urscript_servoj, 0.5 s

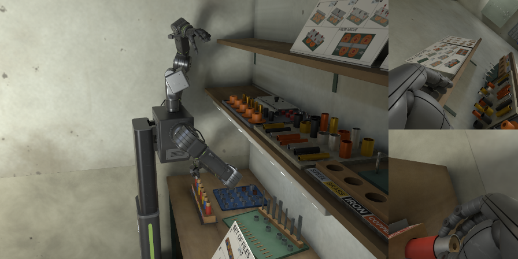R joints 45 6 -102 110 27 -52 -5, 215 184 910, 29 16 -94, -38 93 4, 15, tips 11 22 104, 24 47 103, 4 53 105, -9 36 47, -19 35 43. L joints 156 21 -63 81 124 -65 25, 179 -85 1701, 30 -53 -80, -18 79 -59, 81, tips 13 10 103, 18 -89 104, 3 -90 105, -11 -90 102, -24 -88 86. Torso joints 850. Base. Camera -227 -1563 1816, 23 92 -32, 97 -25 -2
servoj([0.7770, 0.0987, -1.7722, 1.9132, 0.4655, -0.9033, -0.0905]) # right
rq_move(207) # right
set_thumb([0.011, 0.022, 0.104]) # right
set_index([0.024, 0.047, 0.103]) # right
set_middle([0.004, 0.053, 0.105]) # right
set_ring([-0.009, 0.036, 0.047]) # right
set_little([-0.019, 0.035, 0.043]) # right
servoj([2.7313, 0.3695, -1.0922, 1.4093, 2.1692, -1.1286, 0.4306]) # left
rq_move(0) # left
set_thumb([0.013, 0.010, 0.103]) # left
set_index([0.018, -0.089, 0.104]) # left
set_middle([0.003, -0.090, 0.105]) # left
set_ring([-0.011, -0.090, 0.102]) # left
set_little([-0.024, -0.088, 0.086]) # left
set_torso([0.850])
set_base([0.000, 0.000, 0.0000])

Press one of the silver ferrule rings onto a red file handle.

servoj([0.7650, 0.0949, -1.7834, 1.8655, 0.4652, -0.8675, -0.1052]) # right
rq_move(254) # right
set_thumb([0.020, 0.065, 0.079]) # right
set_index([0.017, 0.033, 0.096]) # right
set_middle([0.004, 0.030, 0.092]) # right
set_ring([-0.009, 0.036, 0.048]) # right
set_little([-0.018, 0.035, 0.043]) # right
servoj([2.7282, 0.3728, -1.0911, 1.4061, 2.1709, -1.1316, 0.4253]) # left
set_torso([0.849])
set_base([0.000, 0.000, 0.0001])
